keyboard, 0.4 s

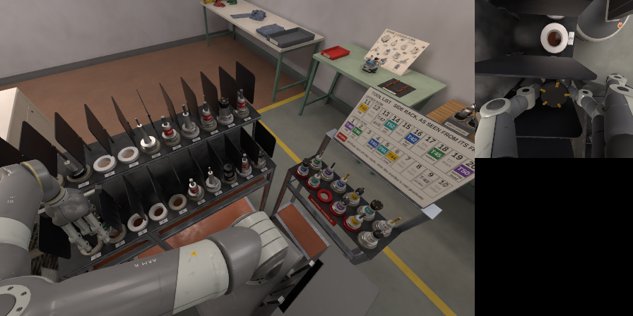R -523 689 251, 1 100 0, 51 -1 -86, 42, tips 0 -34 175, 30 102 174, 0 32 179, -30 95 177. Base. Head -40 52. Camera 1841, 0 79 62, 100 0 0

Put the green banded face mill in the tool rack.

> f42 x15
